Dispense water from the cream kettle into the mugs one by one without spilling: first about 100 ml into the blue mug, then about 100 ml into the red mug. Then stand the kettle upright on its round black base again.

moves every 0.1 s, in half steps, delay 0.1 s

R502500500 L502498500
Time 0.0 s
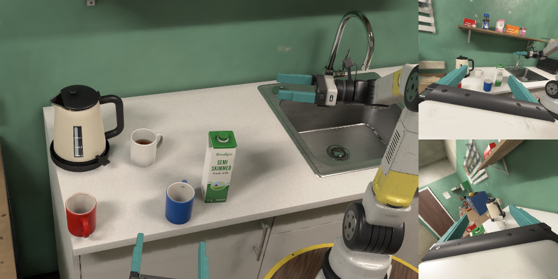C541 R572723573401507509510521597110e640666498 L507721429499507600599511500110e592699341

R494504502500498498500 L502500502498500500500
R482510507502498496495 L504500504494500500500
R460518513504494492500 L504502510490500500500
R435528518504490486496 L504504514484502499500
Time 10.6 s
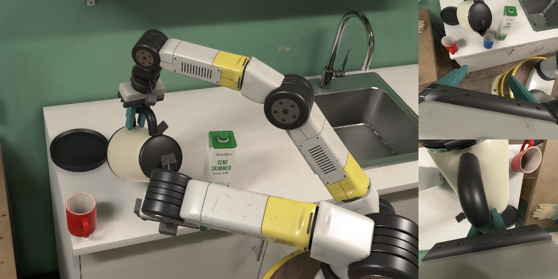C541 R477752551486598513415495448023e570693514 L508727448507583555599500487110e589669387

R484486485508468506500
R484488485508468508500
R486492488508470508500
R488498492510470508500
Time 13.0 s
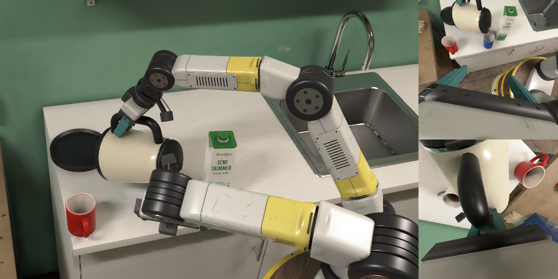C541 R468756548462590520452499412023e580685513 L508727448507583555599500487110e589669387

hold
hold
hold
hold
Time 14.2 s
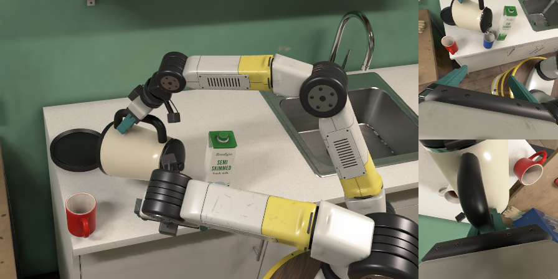C541 R471751547455586524453500412023e586680511 L508727448507583555599500487110e589669387

R506488500
hold
hold
hold
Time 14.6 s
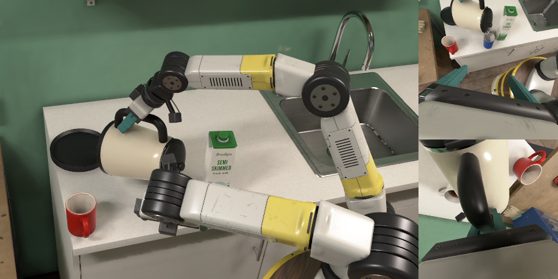C541 R471750547455586524453499412023e587679510 L508727448507583555599500487110e589669387

hold
hold
hold
hold
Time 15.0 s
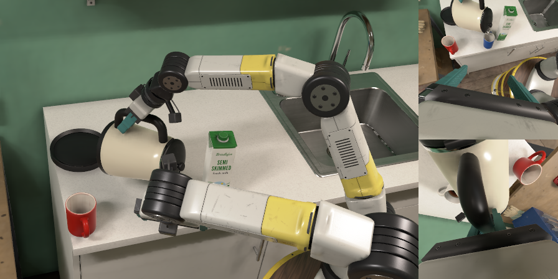C541 R471750547455586524453499412023e587679510 L508727448507583555599500487110e589669387

hold
hold
hold
hold
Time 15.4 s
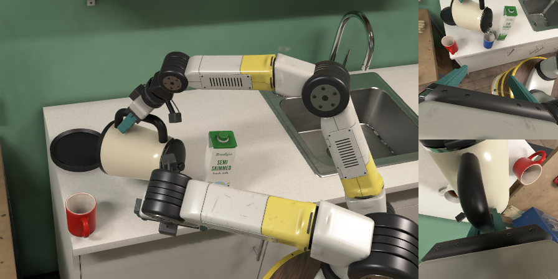C541 R471750547455586524453499412023e587679510 L508727448507583555599500487110e589669387

hold
hold
hold
hold
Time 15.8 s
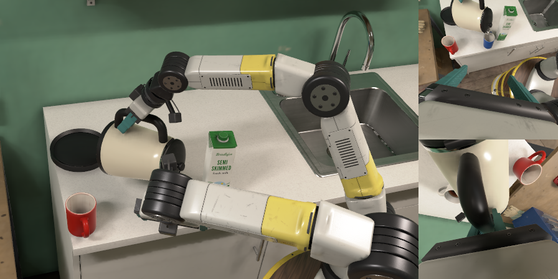C541 R471750547455586524453499412023e587679510 L508727448507583555599500487110e589669387

hold
R506488498502500502500
R508484496
R510484494502500502500
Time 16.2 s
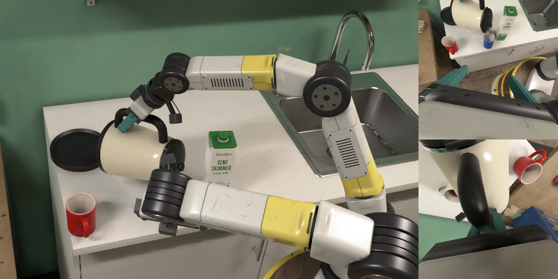C541 R471750547453585525453500412023e588679510 L508727448507583555599500487110e589669387

R510486496502500504500
R508488496
hold
R504492498
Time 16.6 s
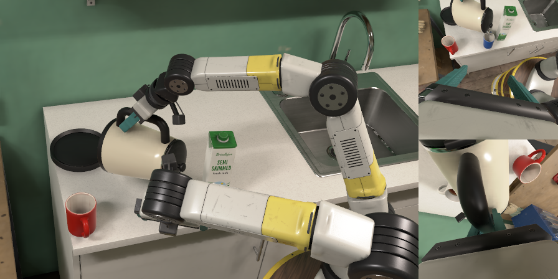C541 R472748546451583526453500412023e591677509 L508727448507583555599500487110e589669387

hold
hold
hold
hold
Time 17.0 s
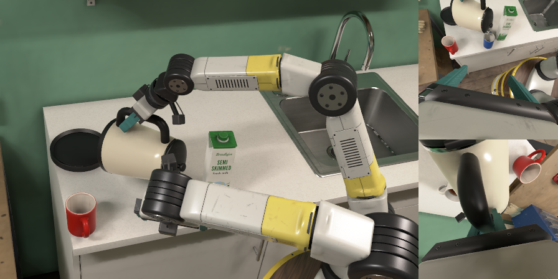C541 R472748547451583526453500412023e591677509 L508727448507583555599500487110e589669387

hold
hold
hold
hold
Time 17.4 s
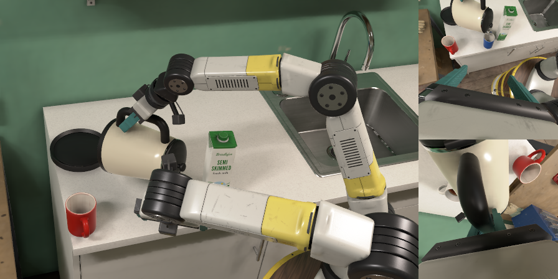C541 R472748547451583526453500412023e591677509 L508727448507583555599500487110e589669387

hold
hold
hold
hold
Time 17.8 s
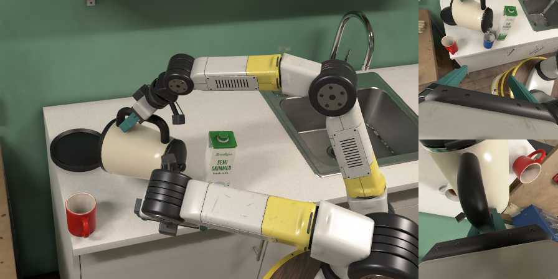C541 R472748547451584526453500412023e591677509 L508727448507583555599500487110e589669387

hold
hold
hold
hold
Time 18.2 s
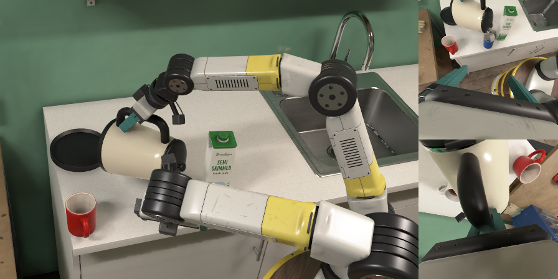C541 R472748547451584526453500412023e591677509 L508727448507583555599500487110e589669387

hold
hold
hold
hold
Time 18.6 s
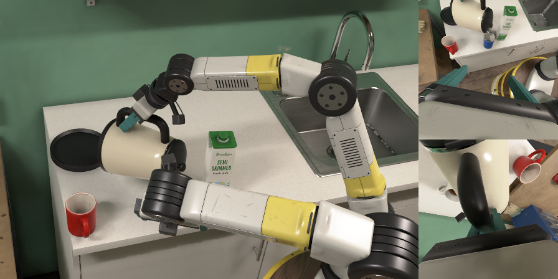C541 R472748546451584526453500412023e591677509 L508727448507583555599500487110e589669387

hold
hold
hold
R506490498500500500500
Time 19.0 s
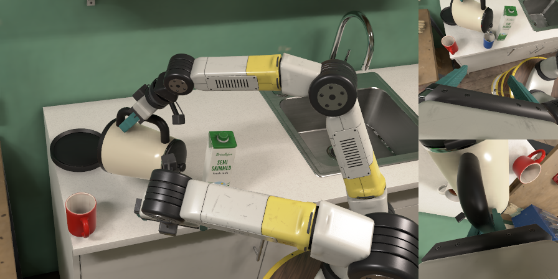C541 R472748546451584526453500412023e591677509 L508727448507583555599500487110e589669387

R506488498500500502500
R508486496502500504500
R510486496
R508486496500500500500
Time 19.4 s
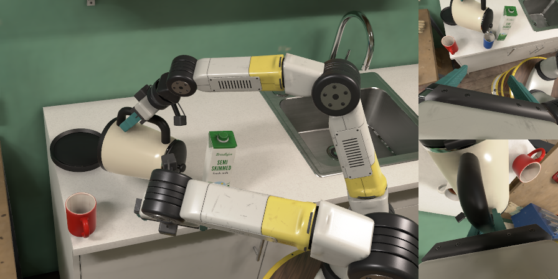C541 R473748546449582527453500412023e592676508 L508727448507583555599500487110e589669387

R508488498500500502500
hold
R504494500500500498500
R498500502498500494500
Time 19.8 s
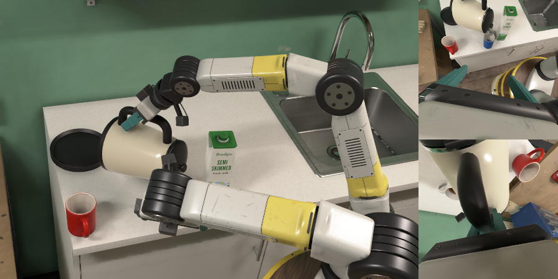C541 R473747546449581527453500412023e594675508 L508727448507583555599500487110e589669387

R494506504494500492500
R490514508492500488500
R486522508491500484500
R486522506491502482500
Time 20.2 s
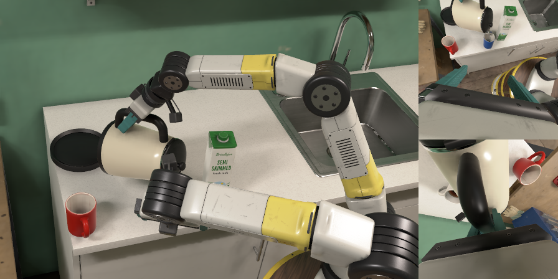C541 R471751547456587523453500412023e588679510 L508727448507583555599500487110e589669387

R486518502489504484500
R486510496486512486500
R490504494484520485500
R492502496484524487500
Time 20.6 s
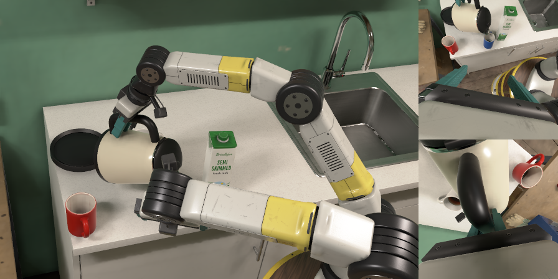C541 R467756547470594516446497416023e575688513 L508727448507583555599500487110e589669387

R496504504484528489500
R498504510486530492500
R498504514486532494500
R497502516488532496500
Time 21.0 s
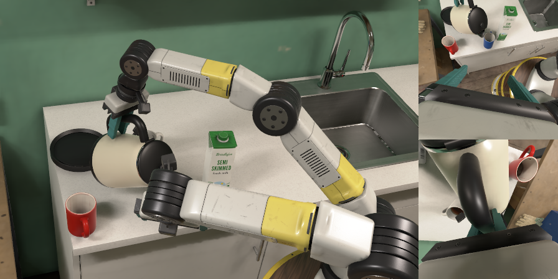C541 R465758549480598510429493430023e564699515 L508727448507583555599500487110e589669387

R497502516490532500500
R497500516492534502500
R498496514494536504500
R496496512496534506500
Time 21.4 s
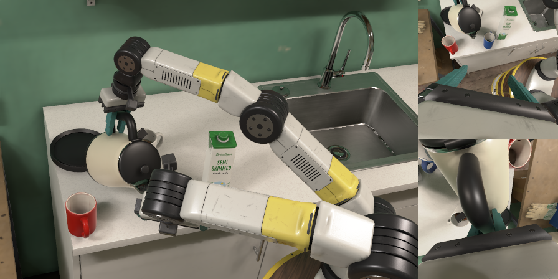C541 R463760553482598509413489453023e558707517 L508727448507583555599500487110e589669387

R496492510498534506500
R494490510500534506500
R494488510504532506500
R496484508508532506500
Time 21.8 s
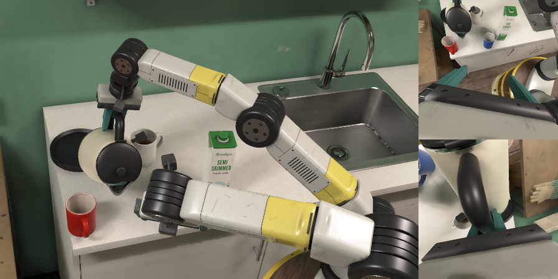C541 R460760556480597516404484478023e556709516 L508727448507583555599500487110e589669387

R496480504510530506500
R496478502514528506500
R500480500516528505500
R504480494516524505500
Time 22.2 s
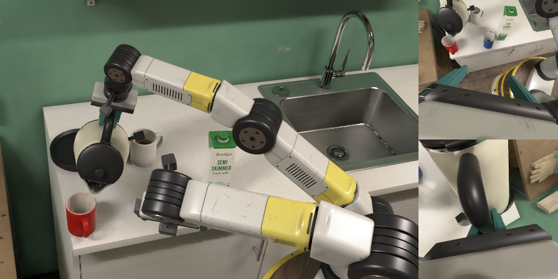C541 R458757557482593533402481499023e554710510 L508727448507583555599500487110e589669387

R504480492514520502500
R508474488514514500500
R509472484516508501500
R509470484512504500500
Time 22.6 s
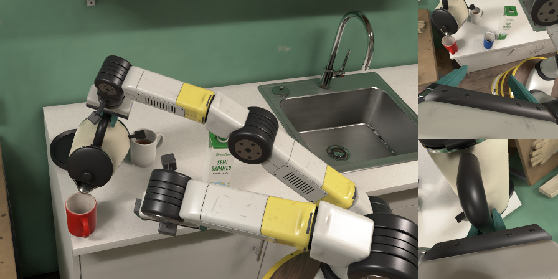C541 R458754556488587548403480511023e551711503 L508727448507583555599500487110e589669387

R508476488506502500500
R506486494504500502500
hold
R506492498498500504500
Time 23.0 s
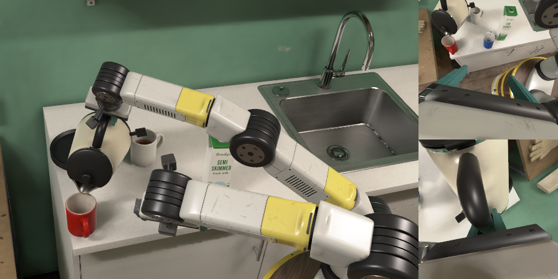C541 R459751554489584553403480511023e551709498 L508727448507583555599500487110e589669387

R504492500
hold
hold
hold
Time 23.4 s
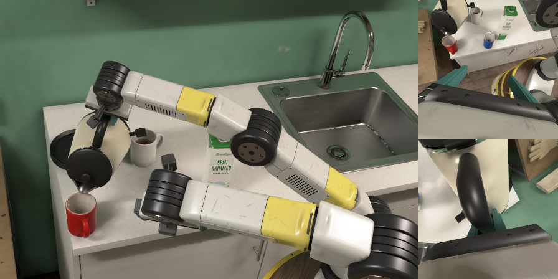C541 R459751554488584553403479511023e552708498 L508727448507583555599500487110e589669387

hold
R506492500
R508494500
hold
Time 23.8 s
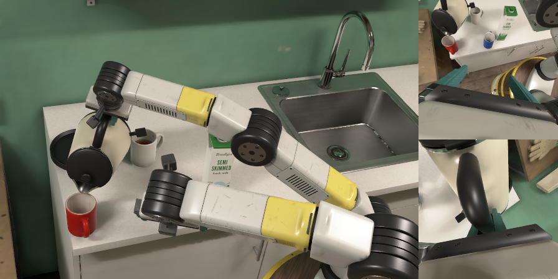C541 R459751554488584553403479511023e552708498 L508727448507583555599500487110e589669387

hold
hold
hold
hold
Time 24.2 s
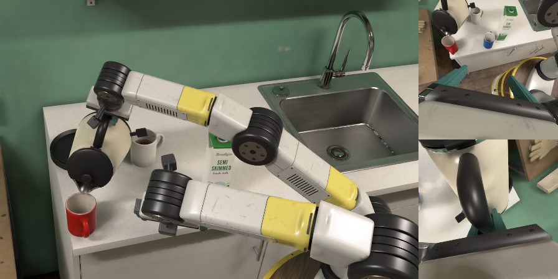C541 R459751554488584553403479511023e552707498 L508727448507583555599500487110e589669387

hold
hold
hold
hold
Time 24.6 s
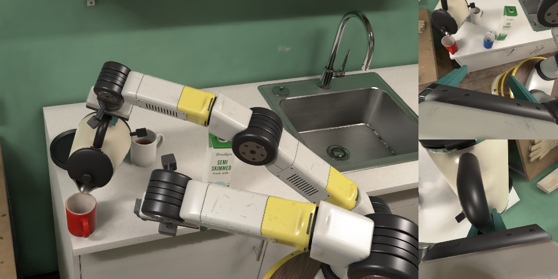C541 R459751554488584553403479511023e552707498 L508727448507583555599500487110e589669387

hold
hold
hold
hold
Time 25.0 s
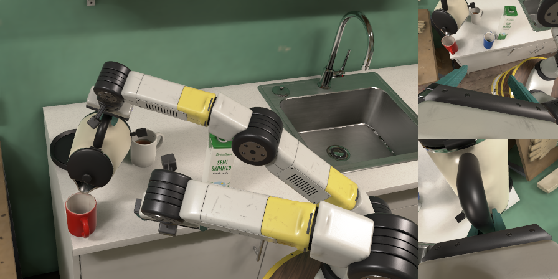C541 R459751554488584553403479511023e552707498 L508727448507583555599500487110e589669387

hold
hold
hold
R504488496502500502500
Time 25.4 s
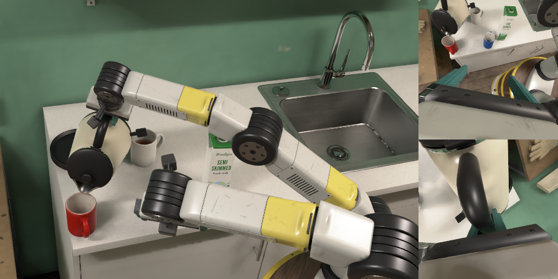C541 R459751554488584553403479511023e552707498 L508727448507583555599500487110e589669387

R504482492506500502500
R504480486508500502500
R505480484508500502500
R504478486508502500500
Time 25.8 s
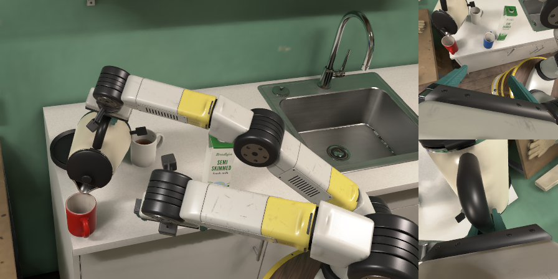C541 R459749552488581558403478510023e553706495 L508727448507583555599500487110e589669387

R504478486508502500500
R504480488508502500500
R504482488506502502500
hold
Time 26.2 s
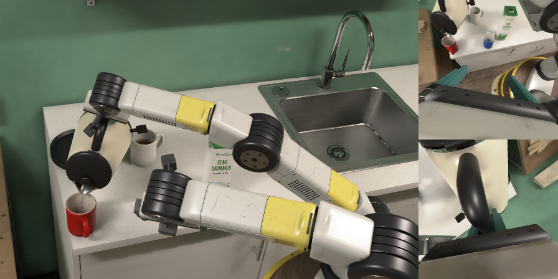C541 R459746550490577563403479510023e552706491 L508727448507583555599500487110e589669387

hold
R506492500500500500500
hold
hold
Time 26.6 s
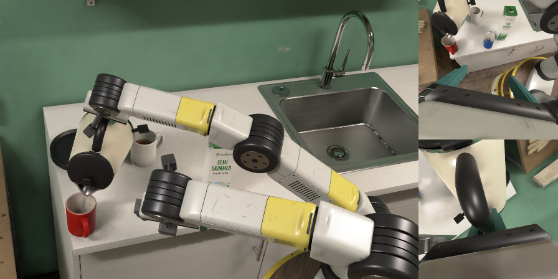C541 R459746549490576564403479510023e552706490 L508727448507583555599500487110e589669387

hold
hold
hold
hold
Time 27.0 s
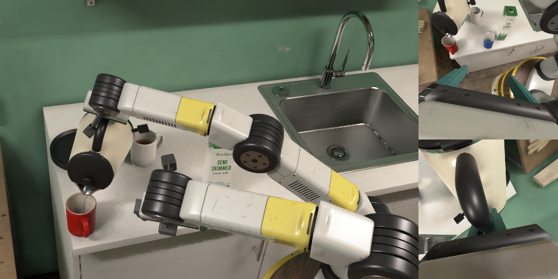C541 R459746549490576564403479510023e552706490 L508727448507583555599500487110e589669387

hold
hold
hold
hold
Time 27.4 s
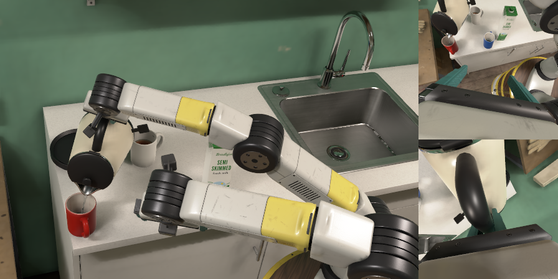C541 R459746549490576564403479510023e552706490 L508727448507583555599500487110e589669387

hold
hold
hold
hold
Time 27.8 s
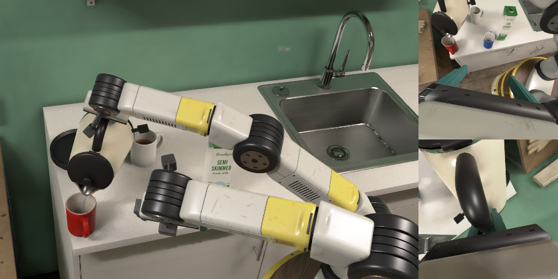C541 R459746549490576564403479510023e552706490 L508727448507583555599500487110e589669387

hold
hold
hold
hold
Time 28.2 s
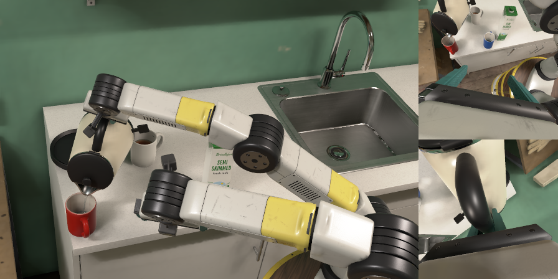C541 R459746549490576564403479510023e552706490 L508727448507583555599500487110e589669387

hold
hold
hold
hold
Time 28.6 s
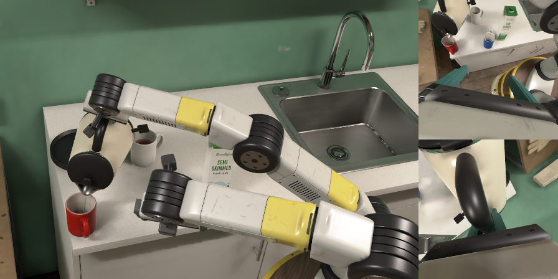C541 R459746549490576564403479510023e552706490 L508727448507583555599500487110e589669387

hold
hold
hold
hold
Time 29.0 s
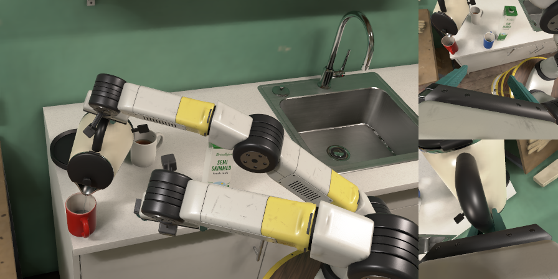C541 R459746549490576564403479510023e552706490 L508727448507583555599500487110e589669387

hold
hold
hold
hold
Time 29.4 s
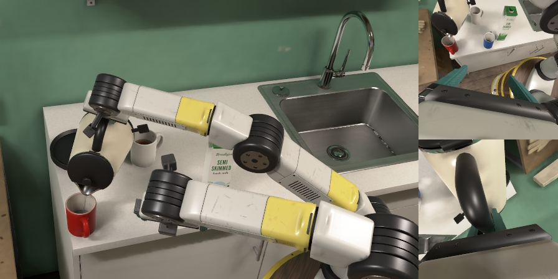C541 R459746549490576564403479510023e552706490 L508727448507583555599500487110e589669387

hold
hold
hold
hold
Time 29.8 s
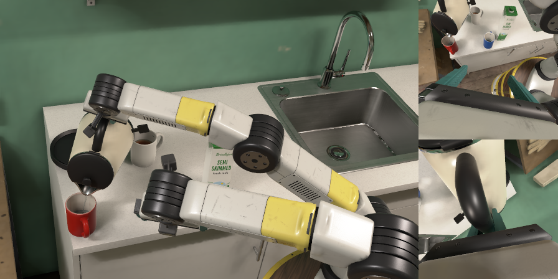C541 R459745549490576564403479510023e552706490 L508727448507583555599500487110e589669387

hold
hold
hold
hold
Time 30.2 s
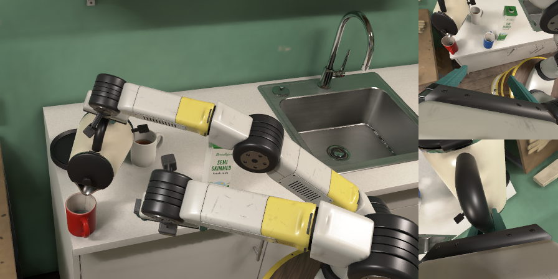C541 R459746549490576564403479510023e552706490 L508727448507583555599500487110e589669387

hold
hold
hold
hold
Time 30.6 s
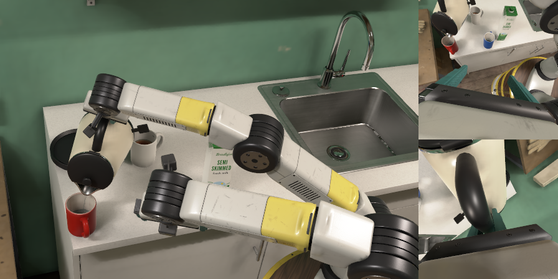C541 R459745549490576564403479510023e552706490 L508727448507583555599500487110e589669387

hold
hold
hold
hold
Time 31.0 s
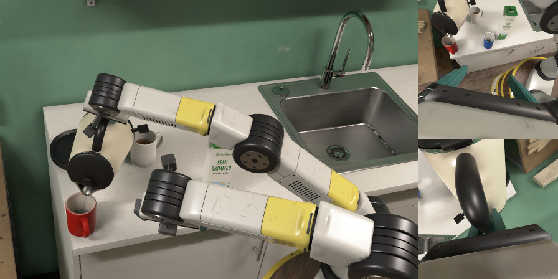C541 R459745549490576564403479510023e552706490 L508727448507583555599500487110e589669387

hold
R504498504498498502500
R502504508492498502500
R501514516486498502500
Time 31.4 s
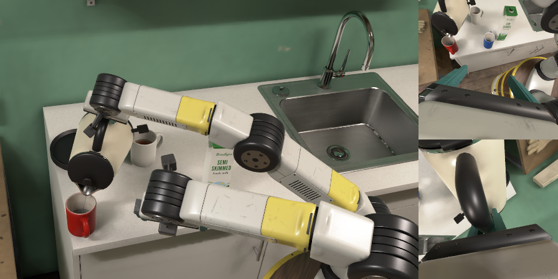C541 R459746550489577563403478509023e553706490 L508727448507583555599500487110e589669387

R501524524480496503500
R501530528476494505500
R501530526474496505500
R513524518476506503500
